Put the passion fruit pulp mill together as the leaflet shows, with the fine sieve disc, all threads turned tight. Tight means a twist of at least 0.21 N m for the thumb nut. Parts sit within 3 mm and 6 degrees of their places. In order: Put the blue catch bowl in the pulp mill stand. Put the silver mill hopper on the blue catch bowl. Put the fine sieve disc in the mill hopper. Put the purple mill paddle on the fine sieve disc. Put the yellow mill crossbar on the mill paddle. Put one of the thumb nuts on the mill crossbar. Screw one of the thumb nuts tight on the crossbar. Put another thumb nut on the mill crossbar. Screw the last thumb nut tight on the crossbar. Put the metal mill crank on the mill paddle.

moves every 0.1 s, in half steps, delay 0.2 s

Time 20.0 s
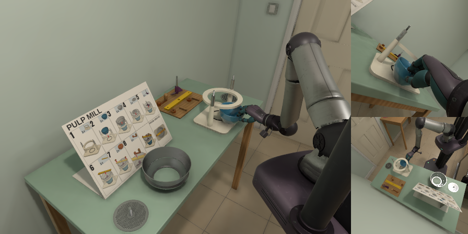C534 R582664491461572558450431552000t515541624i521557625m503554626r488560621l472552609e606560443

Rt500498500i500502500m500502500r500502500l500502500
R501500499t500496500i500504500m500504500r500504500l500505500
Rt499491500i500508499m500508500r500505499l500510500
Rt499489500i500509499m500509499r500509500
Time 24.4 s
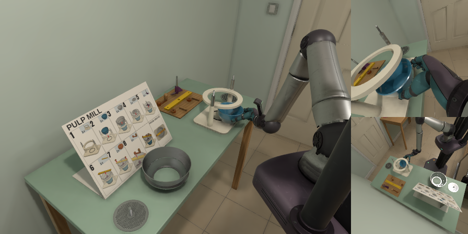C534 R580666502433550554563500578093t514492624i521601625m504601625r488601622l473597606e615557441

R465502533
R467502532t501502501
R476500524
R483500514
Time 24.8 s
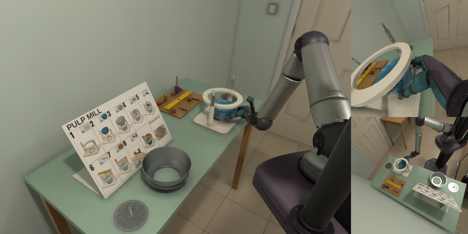C534 R575666507433550554563500578093t515492624i521601625m504601625r488601622l473597606e612558442

hold
Rt501501500
R507498493i500499501
R512498489
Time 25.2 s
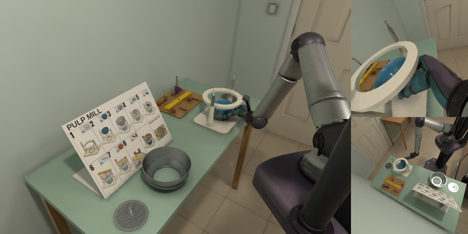C534 R572666510433550554563500578093t515493625i521601625m504601625r488601622l473598606e610559443

R513498487i500498501
Ri500499500
Rt499499500
hold
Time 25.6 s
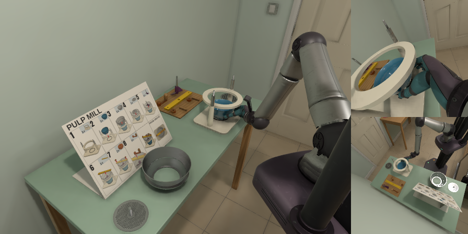C534 R574666508433550554563500578091t516494625i521600626m504601625r488601622l473598606e611559443

hold
hold
R494498503
R490498507
R489498508
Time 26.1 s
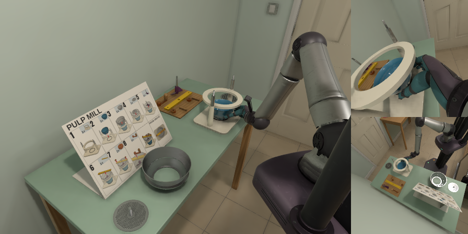C534 R573666508433550554563500578092t515493625i521600626m504601625r488601622l473598606e611559443

R491500506
hold
R499498499r500497500l500499500
R509498492t501505501i500497501m500498500r500495500l500498501
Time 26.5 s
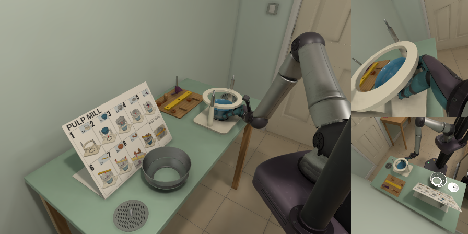C534 R572667510433550554563500578093t514493624i521601625m504601625r488601622l472598606e609559443

R514498483t501507502i500496501
R516498485r500497500
Rr500504500l499505498
Rt500495498i500503499m500501500
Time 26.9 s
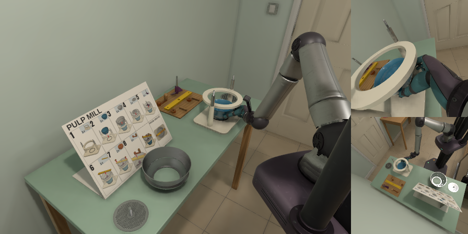C534 R573666508433550554563500578085t515498626i521597626m504599625r488596622l473596607e611559443

Rt500494498
Rl500502499
Rm500501500
hold
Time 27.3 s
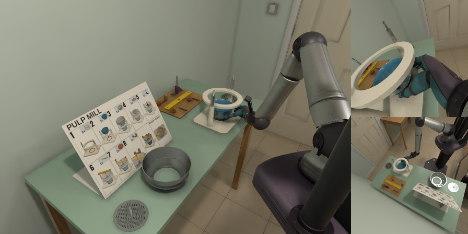C534 R574666508433550554563500578090t515495625i521600626m504600625r488600622l472599605e611559443

hold
R520494478t500513500i500488500m500488500r500488500l500490504
R540488455
R559480432t500512500i500489500m500488500r500488500l500491503e531474484
R562474418501496499500t500511500i500489500m500488500r500488500l500488501e534466478
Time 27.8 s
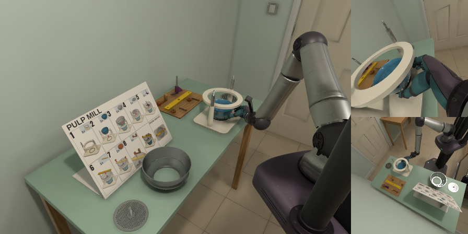C534 R576666505433550554563500578072t515503625i521590626m504591625r488591622l472593608e612558442

R547466407504476487500t500512500i500489500m500488500r500488500l500485501
R527456401507454476500t500511500i501489500m500488500r500488500l500487500
R506448397509436469500t500510500i501488500m500489500r500489500l500495500
R491446392509430466500t500508500i500494500m500495500r500495500l500495500
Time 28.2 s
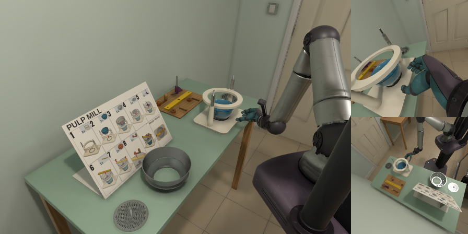C534 R584662492431552551558497581049t515515625i521579626m504579626r488579622l472579609e617553439

R481448391511430465500t500502500i500495500m500496500r500496500
R472450393512428466500t500503500
R464458393516428468500t500503499i500496499m500497499
R455464396519428471500t500500499i500499500m500499500
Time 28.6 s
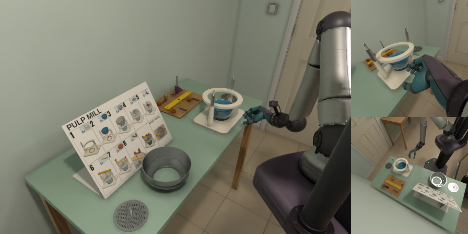C534 R582652471428566523515483597033t515522625i521570626m504570626r488570622l472572609e619539428

R444474396526430475500t500501500
R435482398530430479500
R427488401534428484500
R421492404533428485500
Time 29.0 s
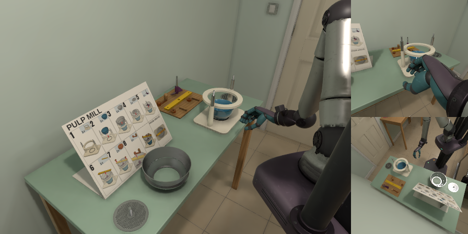C534 R575648455433574506477472593030t515524624i521569626m504569625r488570622l472572609e616533423

R415492409534428486500
R410492415534430486500
R404490423535430494500
R398486432535430502500
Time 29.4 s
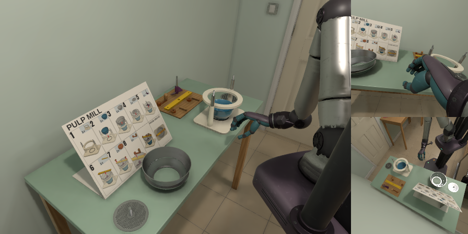C534 R560647438442581494436459564030t515525624i521569626m504569626r488570622l472572609e609530422

R394482442535430511500
R391480447534430515500
R386480451532430516500
R388484456532430516500
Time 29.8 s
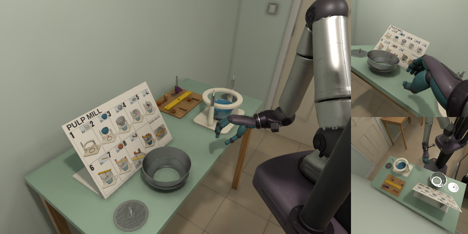C534 R545645428444582488419449529029t515525624i521569626m504569626r488570622l472572609e603530422

R402504462529438516500
R421528470524448516500
R447544479515462513500
R468544487510474510500
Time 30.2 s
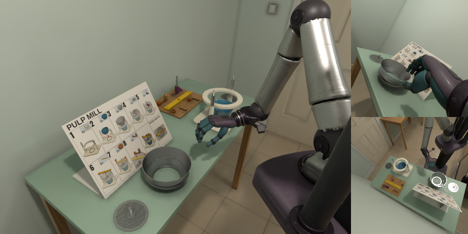C534 R526643420443580480421440487029t515525624i521569626m504569626r488570622l472572609e593533424

R485532493506484506500
R494518494
R499508499501496501500
R501502499
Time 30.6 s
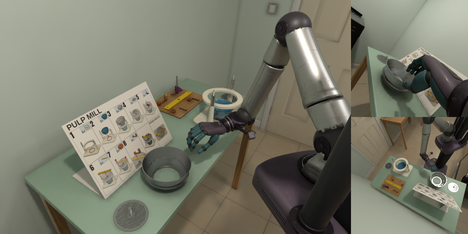C534 R520651418442578476428437471029t515525624i521569626m504569626r488570622l472572609e587543431

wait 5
R504498499
hold
hold
R493520496
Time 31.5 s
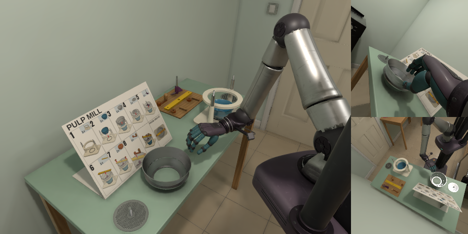C534 R520651418442578476428437470029t515525624i521569626m504569626r488570622l472572609e587543432

R482540493
R473558490500502500500
R472558488
R478550488
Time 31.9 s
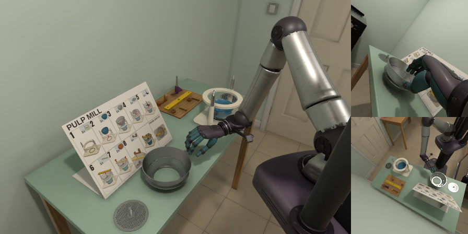C534 R518656417442578475428437470029t515525624i521569626m504569626r488570622l472572609e584548435

R485538490
R490524493501500501500
R494512494
R497504497
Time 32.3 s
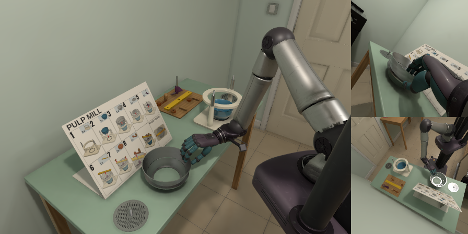C534 R514664416442578476428437471029t515525624i521569626m504569626r488570622l472572609e581556438

hold
R503500500
hold
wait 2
Rt500505500i500494500m500494500r500495500l500495500
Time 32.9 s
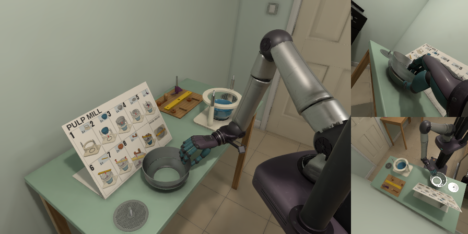C534 R513665416442578476428437470029t515525624i521569626m504569626r488570622l472572609e581557438

hold
Rt500505500i500494500m500494500r500495500l500495500
Rt500504500i500493500m500494500r500495500l501495500
Rt500504500i500494500m500494500r500495500l500494500
Rt500504500i500493500m500494500r500495500l501500500
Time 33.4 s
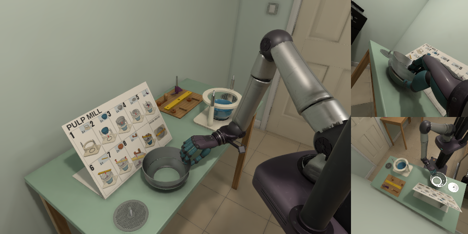C534 R513665416442578476428437470018t515530624i521563626m504563626r488564622l472567609e581557438

Rt500504500i500493500m500494500r500495500l500501500
Rt499504500i500493500m500494500r500495500
Rt499505500i500497499m500494499r500495500
Rt500505500r500494500
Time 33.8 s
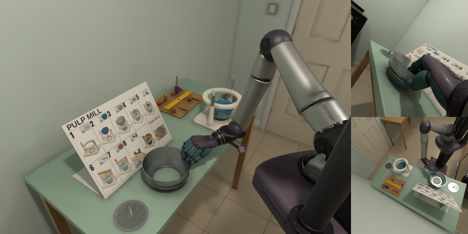C534 R513665416442578476428437470006t516534624i521556627m504555626r488558622l473566609e581557438

R501498499t500505500
R501488499t501506498i499493498r500498499l500499500
R501474499t502518492i499487495m501495497r500495498l500498500
R501454499t504529485i498482492m501492495r501494497
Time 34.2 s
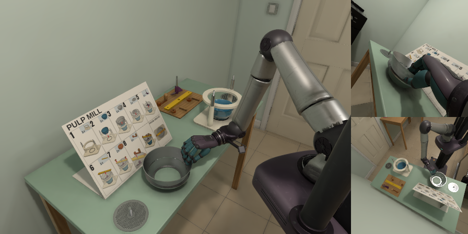C534 R513665416442578476428437470000t515538625i521554626m504552625r488554623l472566609e581557438

R503438497t504532484i498482492m501492496l500497499
R504428499
R503424497t503531485
R503432500
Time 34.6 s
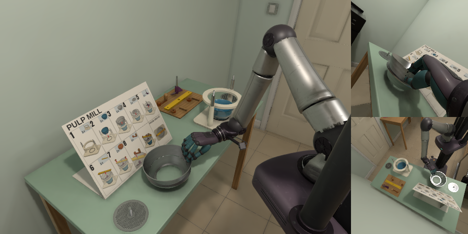C534 R513659416442578476428437470000t516538624i522551625m505550624r488553622l472564609e582551436

R501448499m500494497
R503466500
R501480499
hold
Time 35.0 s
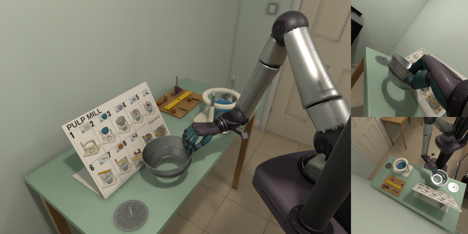C534 R513647416442578477428438470000t516538624i521551626m505550625r488552622l472562609e585540428

hold
hold
R508466503499506504500
R513432507499514504500
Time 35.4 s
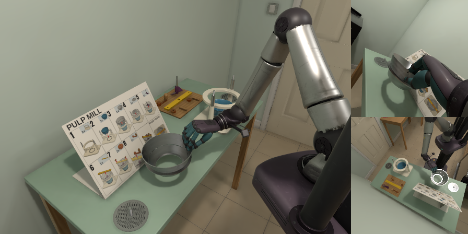C534 R513646416442578476428438470000t516538624i521551626m505550625r488552622l472562609e585539428

R520394512500522506500
R522376515500528506500
R525368517500530506500
R526366522500532506500
